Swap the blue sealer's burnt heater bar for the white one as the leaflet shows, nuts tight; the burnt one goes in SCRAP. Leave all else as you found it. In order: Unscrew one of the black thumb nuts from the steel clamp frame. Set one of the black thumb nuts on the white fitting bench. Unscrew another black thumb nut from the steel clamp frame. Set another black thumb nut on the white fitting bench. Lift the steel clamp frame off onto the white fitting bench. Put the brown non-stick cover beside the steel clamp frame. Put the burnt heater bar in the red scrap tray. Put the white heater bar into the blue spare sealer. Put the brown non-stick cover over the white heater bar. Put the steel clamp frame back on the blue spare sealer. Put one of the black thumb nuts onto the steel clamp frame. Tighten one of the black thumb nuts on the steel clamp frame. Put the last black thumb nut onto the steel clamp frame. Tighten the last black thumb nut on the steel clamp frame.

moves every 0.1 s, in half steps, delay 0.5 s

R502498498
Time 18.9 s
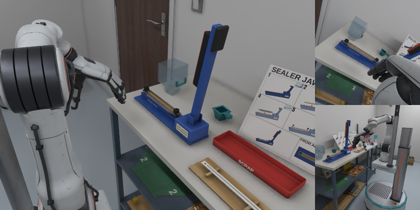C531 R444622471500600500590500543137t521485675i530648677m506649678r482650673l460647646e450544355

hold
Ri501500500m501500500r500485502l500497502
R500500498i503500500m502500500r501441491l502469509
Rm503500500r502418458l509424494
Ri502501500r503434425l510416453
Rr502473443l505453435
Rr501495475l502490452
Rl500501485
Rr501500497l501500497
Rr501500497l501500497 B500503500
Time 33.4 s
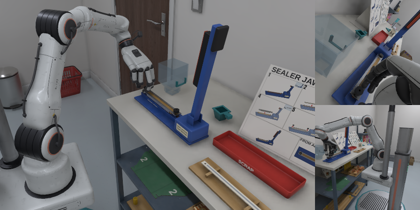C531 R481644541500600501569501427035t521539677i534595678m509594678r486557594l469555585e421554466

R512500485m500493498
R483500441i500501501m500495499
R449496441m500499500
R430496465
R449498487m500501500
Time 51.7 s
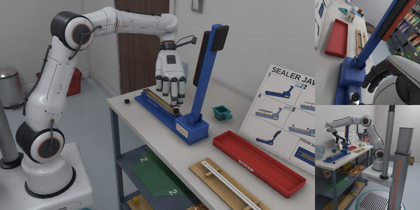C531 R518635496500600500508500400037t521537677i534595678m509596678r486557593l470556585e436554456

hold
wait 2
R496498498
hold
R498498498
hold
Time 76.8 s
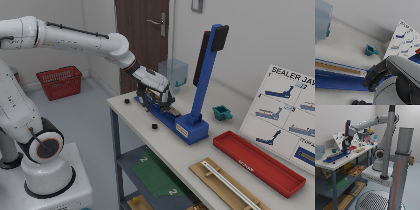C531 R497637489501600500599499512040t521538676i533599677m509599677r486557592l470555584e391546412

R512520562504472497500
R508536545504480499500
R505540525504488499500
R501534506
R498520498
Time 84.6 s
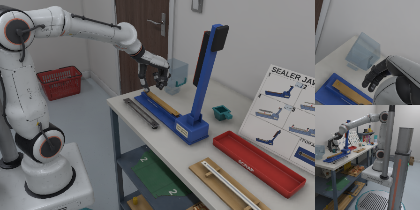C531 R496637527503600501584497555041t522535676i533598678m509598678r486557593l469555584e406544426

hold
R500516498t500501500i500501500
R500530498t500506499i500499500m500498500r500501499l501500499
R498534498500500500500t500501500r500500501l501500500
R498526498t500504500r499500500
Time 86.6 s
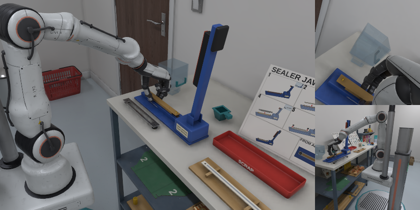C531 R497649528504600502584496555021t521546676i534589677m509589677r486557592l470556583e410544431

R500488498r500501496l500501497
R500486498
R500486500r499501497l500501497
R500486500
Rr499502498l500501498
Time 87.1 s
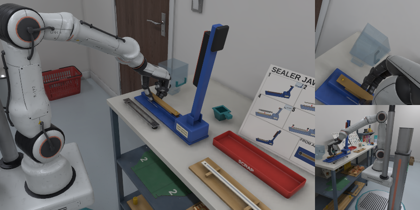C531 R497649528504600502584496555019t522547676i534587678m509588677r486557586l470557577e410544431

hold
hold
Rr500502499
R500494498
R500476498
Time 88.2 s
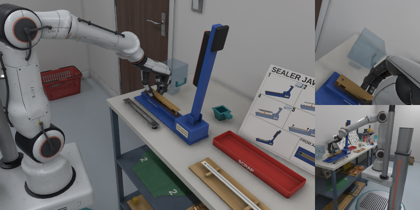C531 R498643528504600503584495555019t522547676i534587678m509588677r486561579l469559572e409544430

R398504539
R407520536
R419540532
R445564521498500502500
R473574509
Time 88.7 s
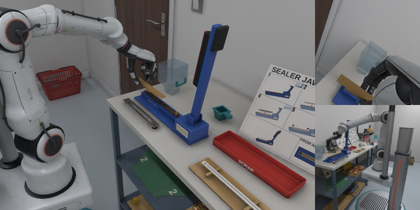C531 R479633536505600502584495555019t522547676i534587678m509588677r486561579l469559572e405544424

R492564503
R498544500
R500530498
R501526496
R500520498
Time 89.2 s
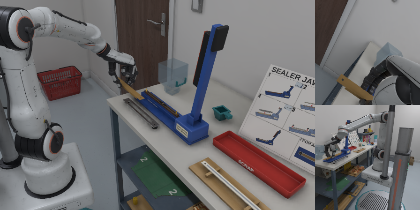C531 R459643544505600500584495554019t522547676i534587678m509588677r486561579l469559572e407544426

R500512498
hold
hold
hold
Rt500508498i499496499m500496499
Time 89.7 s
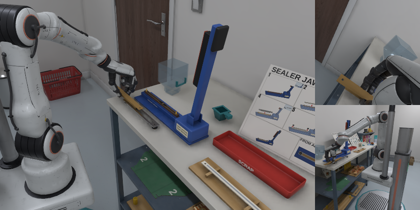C531 R459654544504600500584496555019t522547676i534587678m509588677r486561579l469559572e408544431

Rt500501500i500499500m500499500
Rt500499500i500501500m500501500
Rt500499500i500502500m500502500
Rt500498500i500503500m500502500
R500500498t500498500i500503500m500503500
Rt500495500i500504500m500504500r500498505l501498505
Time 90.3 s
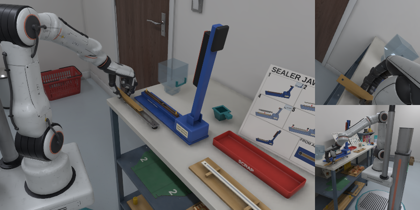C531 R459655544504600501584496555020t521547676i533588678m509588678r486561579l469559572e408544432

Rl500498504
Rt500497500r500498509l501498508
Rr500498507l500499505
R500488498t500499500r500501505
R500468498r500500503l500500502
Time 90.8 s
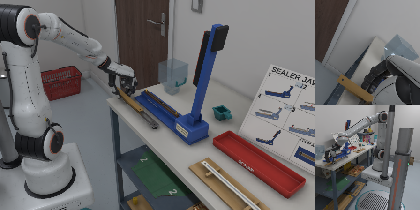C531 R459655544504600501584496555026t521544676i534591678m509591678r486561579l469559572e408544432

R502444496r500500503l501500502
R507422493l501500502
R524418485r500499502l501500502
R548426472r500499501
R570448461500500500500l500499502
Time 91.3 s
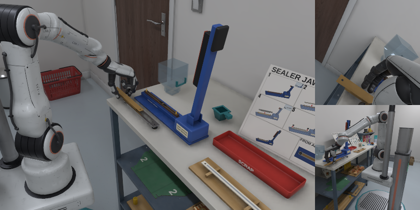C531 R459654544504600501584496555033t521540676i534594678m510594678r486559591l469556581e408544432

R582474454
R589492451502500500500
R591498449
R589500449
R589500447l501500500
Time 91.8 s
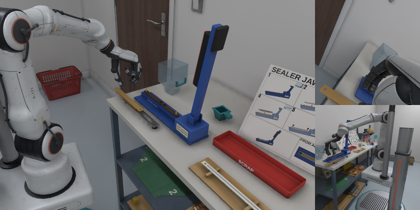C531 R466635540504600501584496555034t521539676i534594678m510594678r486557594l470556584e406544423

R581512454
R567532462
R543544475
R520542486500500498500
R505530495
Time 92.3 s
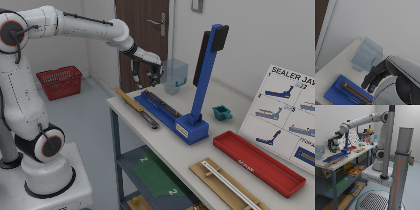C531 R490633527503600502583496555034t521539676i534594678m510594678r486557594l469555585e403544422

hold
hold
hold
R500518498t500501500i500499500m499499500
R500534498t501507499i500496499m499496499r500500498l500501498
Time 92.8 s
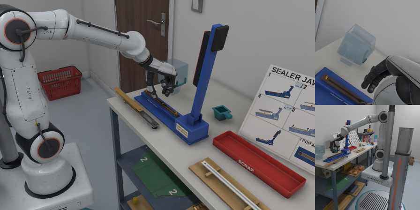C531 R503642520503600503583496555034t521539676i534594678m510594678r486557594l470555585e407544427

R500538498t501501500i500499500m500499500r500500499l500500499
R500528498500500500500t501507499i499496499m500496499r500500498l500500498
R500514498t500498501i500501501m500501501r500500501l500500501
hold
Rt499495501
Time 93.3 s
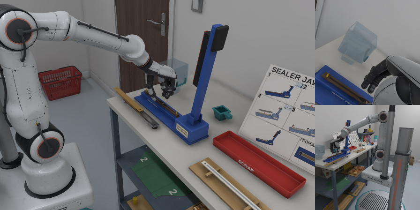C531 R503645520504600502583495555032t521540676i534593678m509593678r486557594l470555585e407544428

hold
Rt500503500i500496500m500496500
Rt500510500i500490500m500491500
Rt500507500i500493500m500495500
Rt500505498i500499498m500500498r500500499l501500499
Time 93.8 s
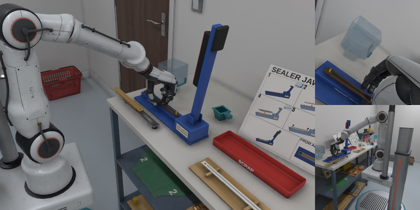C531 R503650520504600502583496555029t522542677i534592678m509592678r486557594l469556584e409544430

Rt501505497i499501498m500500498r500500497l501500497
R500502498t501508498i499496499m500496499r500500496l501500496
Rt501508499r500500496l500500496
R500496498t500508499m500495499r500500496l500501497
R500494498t500508498i500496499m500495498r500501496l500501497
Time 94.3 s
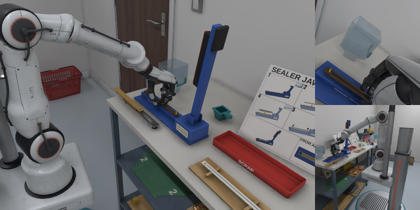C531 R503650520504600502583495555020t521545677i534585679m509586678r486557594l469556584e409544430

R500488498m500494498l500501497
R498480498t501509497i499495498m499493497r499501497l500501497
R498478500t501510497i499494498m500496498r499501497
R500482500t501511497i499494498m500496498r500501497l500501498
R500488498t501512496i499493498r500501497l500501498
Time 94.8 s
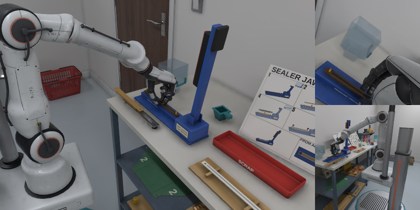C531 R503650520504600502583496555014t522550676i533584678m509586678r486557588l470556579e409544429

R500494498t501513496m499495498r500501497
hold
Rr500502498l501501499
R498494498
R498476498
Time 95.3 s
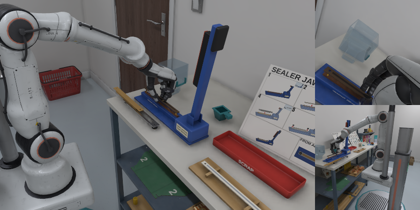C531 R503646520504600502583495555012t522551676i533583677m509584677r486559583l469558575e408544428

R497454494
R483442476
R468442452
R453464427
R447488413
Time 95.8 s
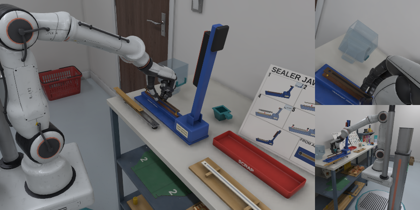C531 R503645520504600502583496555012t522551676i533583678m508584677r486561580l469560573e408544428

R462500402
R483500393
R510502392
R532502395496498501500
R547502399
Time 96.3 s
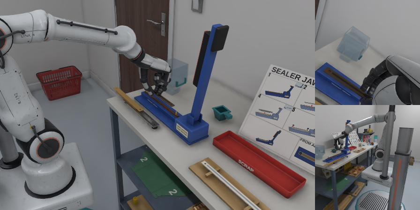C531 R495633508505600503583495555011t522551676i533583678m508584677r486561580l469560573e396545417

R557500402i499492498m500496499r499501499
R561500405
R563502405
R563502405
R563500405496500499500
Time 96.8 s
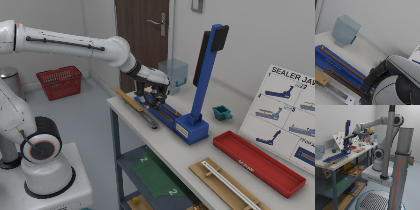C531 R496633481505600503583494556011t522551676i533583678m508584677r486561580l469560573e377550412

R560500407
R560500407
R560500407498500500500
R560502409
R566502412
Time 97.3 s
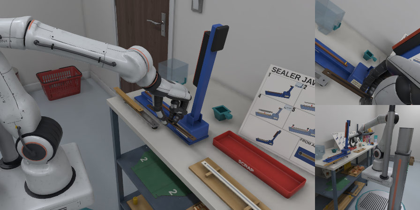C531 R512632455504600503583495556012t521551676i534583678m509584678r485561580l469560573e383547426

R573500421
R587498438
R595500464496500498500
R601500495
R602498521
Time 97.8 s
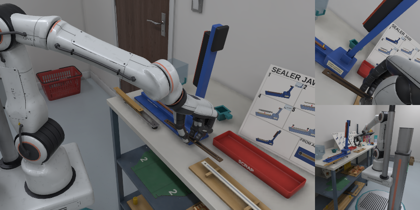C531 R529633430504600503582495557012t521551676i534583678m509584678r485561580l469560573e402544428

R600498539
R599498549499500496500
R592504552
R588512552
R567538541t503512497i498492497m500495498
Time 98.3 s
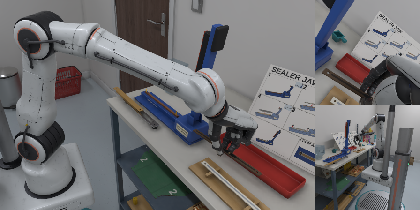C531 R554633420503600502582497557012t521551676i534583678m509585678r485561580l469560573e428546421

R545560530
R520558517
R505542509
R498520502
hold
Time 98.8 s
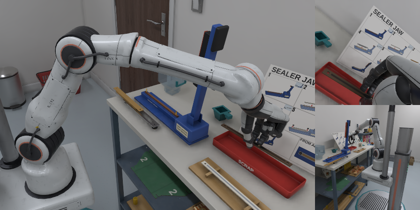C531 R580636431503600500582497558012t521551676i534583678m509585678r485561580l469560573e451555421

R498496502
hold
hold
hold
hold
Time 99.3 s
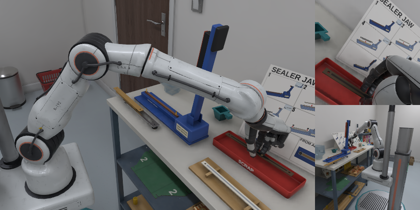C531 R584648434504600501582496557012t522551676i533582678m509584678r485561580l469560573e458560421

R496498501
hold
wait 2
R502510500
R504522502
R502528502
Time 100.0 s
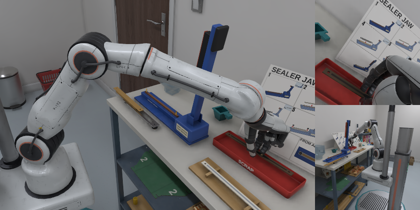C531 R584648434505600501582496557012t522551676i533582678m509584678r485561580l469560573e457559421

R500526500
R498524500
R498520500
R498508500
hold
R498498500
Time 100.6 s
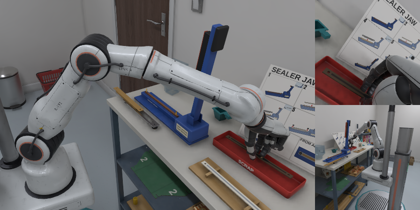C531 R585652435505600501582496557012t522551676i533582678m509584678r485561580l469560573e459560421

hold
Rt502510497i499494498m500497499
Rt501503499i500498499m500499500
Rt500499500i500501500m500501500l500500501
Rt500499500i500501500m500501500l500500501
Rt500499500i500502500m500502500l501500500
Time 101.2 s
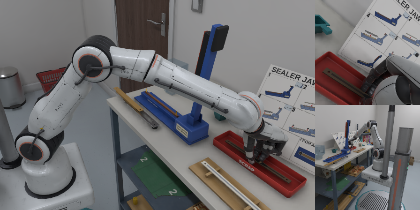C531 R585656435505600501582496557012t522551676i533582678m509584678r485561580l469560573e460561421

Rt500498500i500502500m500503500l501500500
Rt500497500i500503500m500504500
Rt500498500m500504500
hold
hold
